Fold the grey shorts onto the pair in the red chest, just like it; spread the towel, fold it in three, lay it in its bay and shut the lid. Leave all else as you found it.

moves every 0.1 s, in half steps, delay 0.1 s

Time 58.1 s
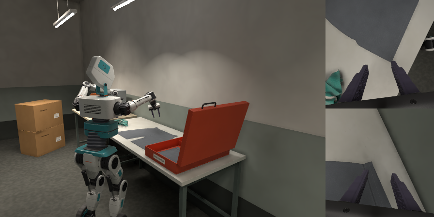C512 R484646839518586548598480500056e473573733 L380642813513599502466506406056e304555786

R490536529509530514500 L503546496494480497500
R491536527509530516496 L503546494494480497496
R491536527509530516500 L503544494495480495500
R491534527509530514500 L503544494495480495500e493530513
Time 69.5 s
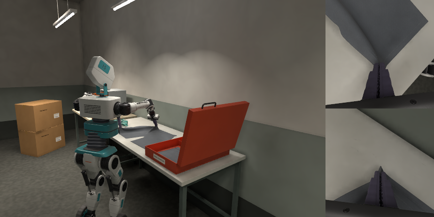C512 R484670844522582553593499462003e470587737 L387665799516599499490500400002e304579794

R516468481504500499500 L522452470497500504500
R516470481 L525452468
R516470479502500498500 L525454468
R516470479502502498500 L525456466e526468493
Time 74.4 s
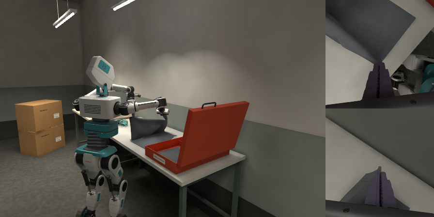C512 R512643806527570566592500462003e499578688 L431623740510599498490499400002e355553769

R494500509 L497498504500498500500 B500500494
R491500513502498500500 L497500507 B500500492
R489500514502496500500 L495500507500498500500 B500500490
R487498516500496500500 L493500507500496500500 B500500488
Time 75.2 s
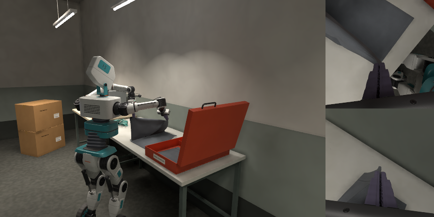C512 R515643803529570566592499460003e498578685 L432623738510600498488499401002e358553772

R475498532500494500500 L489500514500494500500 B500500482
R473500533500494500500 L487500514500494500500 B500500481
R470500537500494500500 L486500518500494500500 B500500480
R470500541502492500500e491496535 L486500520500492500500 B500500479
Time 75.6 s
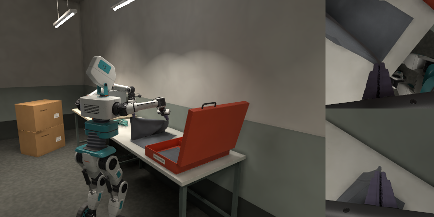C512 R516643801530570565591499459003e496578684 L433623738510599498487499401002e360552775

R467500543502492500500e489492537 L484500517500492502500 B500500479
R467500543500492500500 L484498519500492502500 B500500478
R467498545500492500500 L484498521500492500500 B500500477
R465500546500490500500 L484500521500492500500 B500500477
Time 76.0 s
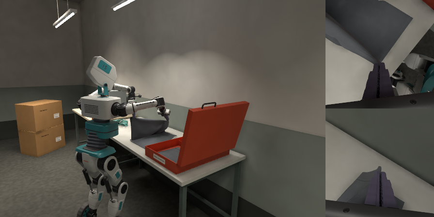C512 R516643800530570565591500459003e494577684 L433623738510600498487499401002e362552778

R462498548500490498500 L482500521502490500500 B500500477
R462500550500492498500 L482500521500490500500 B500500476
R462500550500492500500 L482498521500492500500 B500500476
R462498550502490500500 L483500523500492502500 B500500477
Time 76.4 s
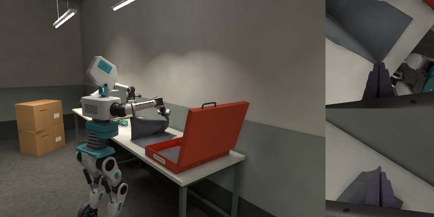C512 R517643800530570565591499458003e491577684 L433623737510599498486500401002e365551781

R462500550502490500500 L481500523500490502500e477490512 B500500477
R464500550500490500500 L481500523500490500500 B500500477
R462498550500492500500 L481498523500490500500 B500500477
R462500548500492500500e482498541 L483500523500492500500 B500500478
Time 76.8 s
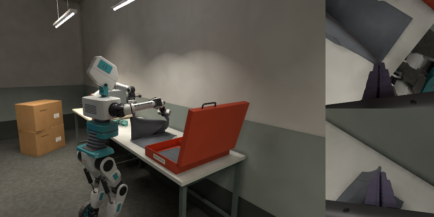C512 R517643800529570565591500459003e488579684 L433623737510599498487500401002e367549784

R464500548500492498500 L484500521500492500500 B500500478
R465498546500490498500 L484500521500490500500 B500500479
R465500544502490500500 L484500519500492502500 B500500480
R467500545502492500500 L484498519500492502500 B500500481
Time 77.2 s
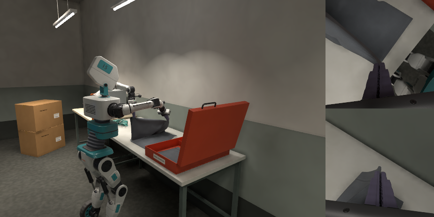C512 R516643800530570565591499459003e484580684 L433623737510599498487499401002e369549787

R467500545500492500500 L484500519502492500500 B500500482
R468500541500492500500 L484500519502492500500 B500500483
R470498537500494500500 L486498518500492500500 B500500485
R473500535500494500500 L487500516500494500500 B500500486
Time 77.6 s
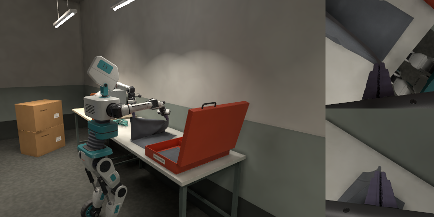C512 R516643801529570565591500460003e481582685 L433623738510600499488500401002e371549789

R475500534500494498500 L487500514500494500500 B500500487
R478500530502494498500 L489500512500494502500 B500500489
R479498526502496500500 L489500512500496502500 B500500490
R483500523500496500500 L491500513500496500500 B500500492
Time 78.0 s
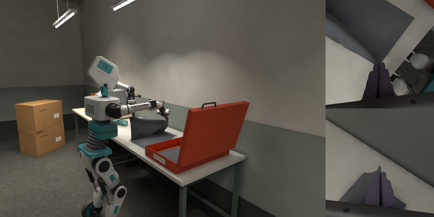C512 R514643803529570566592500460003e478583686 L432623738509600499488500401002e372549791

R484500521 L492500511500496500500 B500500493
R486500520500496500500 L493500507500496500500 B500500495
R489500514 L495498505 B500500497
R492500511 L497498506500498500500
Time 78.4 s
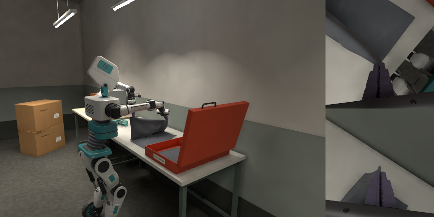C512 R513643804528570566592500461003e476585688 L432623739510600499489500401002e371548792

R494498509 L495500503
R495498507500498500500 L498500502
hold
L500500500
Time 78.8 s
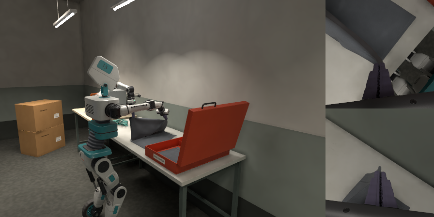C512 R512643806527570566593500462003e475585689 L431623740510600499490500400002e371548793

L498500500
hold
hold
R500500500 L500500500
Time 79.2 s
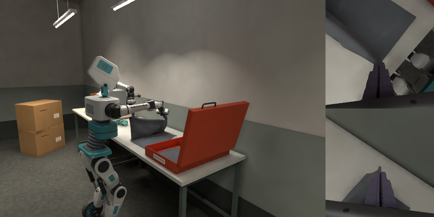C512 R512643806527570566593500462003e475585689 L431623740510600499490500401002e371549793

hold
hold
hold
hold
hold
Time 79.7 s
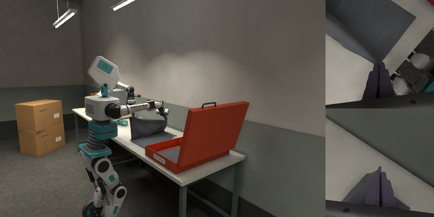C512 R512643806527570566593500462003e475585689 L431623740510600499490500401002e371549793

R505502493 L508506489498500500500
R511506486498500502500 L517512477
R516512481496500501500 L526520468496500497500
R519516477496500501500 L532524463495500495500
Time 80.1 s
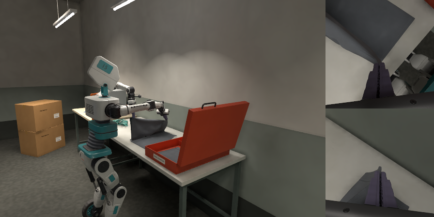C512 R513644804527571565593500462003e476585688 L434625737510599498490499401002e375550791

R517518475495500503500 L532528461495500495500
R517518475493500503500 L530530459495500495500
R519520477 L530532461495500495500
R516522479496500501500 L528534463495500495500
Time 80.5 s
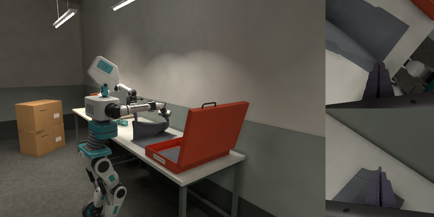C512 R517648799526574562593500462003e478587685 L441631728513599494490496401002e383553786

R516522479493500503500 L527536465495500495500
R516524479 L527538465495500495500
R516526479496500501500 L525540466495500495500
R516526479494500501500 L525540466494500497500
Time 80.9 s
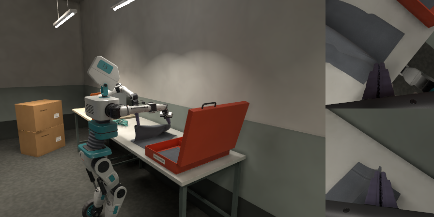C512 R521653794524576560593500462003e479590684 L447640720516598491490492401002e389558782

R514526482495500503500 L525540466493500497500
R514528482495500503500 L523542468493500495500
R514528480496500501500 L522544470495500495500
R514526482496502501500 L522544470495500495500
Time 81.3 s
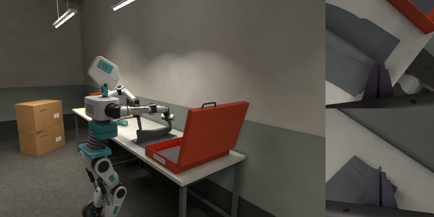C512 R525659789523579557593500462003e479593683 L452649713519597486489488401002e395564778

R514528482493502503500 L522544470495500495500
R511530484493500503500 L522544472495500495500e521522478
R511530486496500501500 L517548475495500495500
R511530486496500501500 L517548477495500495500
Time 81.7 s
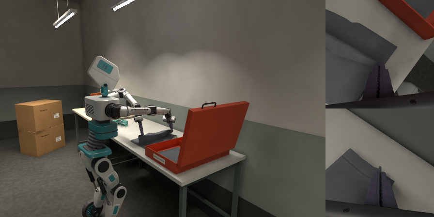C512 R527666785522582553592500462003e478597685 L457660706522596483489485402002e400570773

R511530488 L516550479494500497500
R509534487496500501500 L516550479496500497500
R509534487 L514550480496500497500
R508532489496500501500 L512550482497500495500
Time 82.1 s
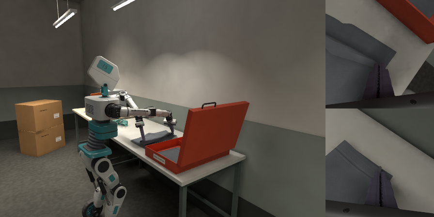C512 R529673783521584551593500462003e476601686 L461671701524595480488482402002e404578770

R507526493 L511542486497500495500
R503520496 L506530491
L503514496498500500500
R500502498 L500504498
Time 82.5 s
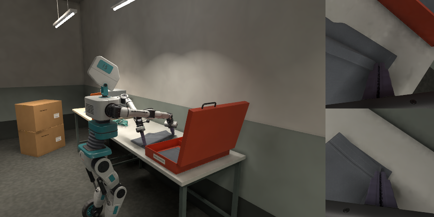C512 R530678781520585549593500462003e474604688 L463679699526594478488481403002e405583768

hold
hold
hold
hold
R502500502
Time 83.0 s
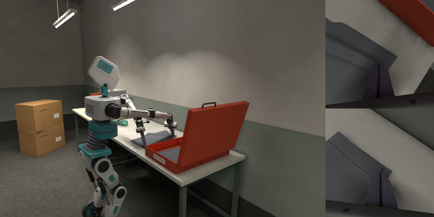C512 R530678781521585549592500462003e475604688 L463679699526594478488480403002e405583768

hold
R500500502
hold
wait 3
R504500499 L498502500
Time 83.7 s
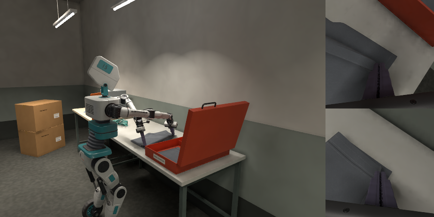C512 R531678781521585549592500462003e474604689 L463679699526594478488480403002e405583768

R507502495
R509504494 L498502498
R509502494 L498502498
R507502495 L498502498
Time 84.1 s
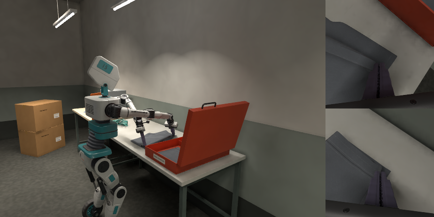C512 R532678780520585549592500462003e474604689 L462680698526594478488480403002e405583768

R509502496 L496502497
R507502497
R502500498
hold
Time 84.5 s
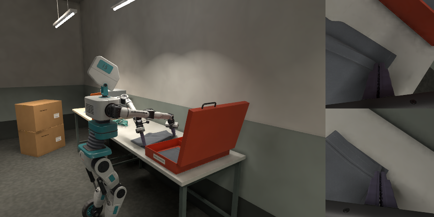C512 R533679780520585549593500462003e473605690 L462680698526594478488481403002e405583767

hold
hold
R502500500500500500533 L500502500500500500534
hold
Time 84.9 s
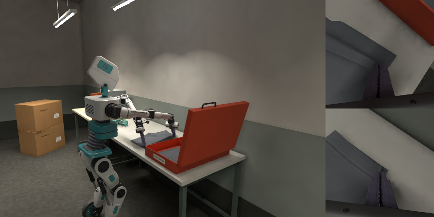C512 R534679779520585549592500462003e473605690 L462680698526594478488481403002e405583767

hold
hold
hold
hold
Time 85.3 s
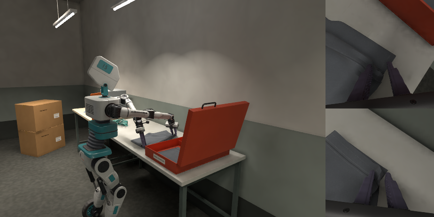C512 R534679779520585549592500462036e473605690 L462680698526594478488481403036e405583767

hold
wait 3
L502500502
hold
hold
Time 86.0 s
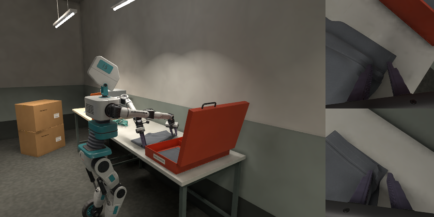C512 R534679779520585549592500462036e473605690 L462680698526594478488481403036e405583768

hold
R503494496 L500492500
R506486491 L500482500
R507476483 L498472502
R507468477 L495466505
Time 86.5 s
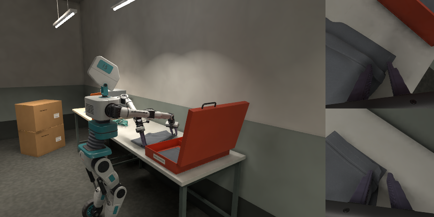C512 R534677778520585549592500462036e476603686 L462677698526594478488480403036e404581768

R505462476 L495460507
R501462476500498502508 L494456509500502500508
R495458473496494501500 L493452515504506499500
R491452472493488503516 L491448525509510498516
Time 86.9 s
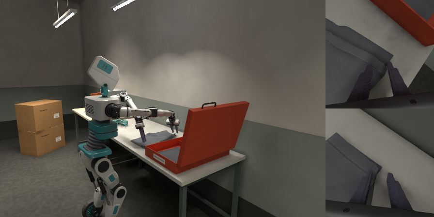C512 R535668773520585549593500463036e482596677 L461668700526594478487481403037e402575772

R485444471493484503500 L489442535509512498500
R480440468493484503525 L489436549509512498509
R476438465493484503500 L487432559509512498500
R475438462493484503508 L487432565511512496508
